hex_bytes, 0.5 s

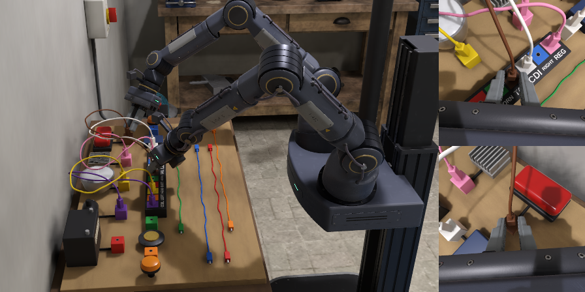R -282 839 1651, -41 77 -49, -77 0 64, 18. L -178 841 1405, -49 77 41, 64 0 77, 22. Camera 913, 0 48 88, 100 0 0

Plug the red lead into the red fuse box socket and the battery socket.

8C67EA64C7FE74B790D6B8B47F363580D74E866D6B
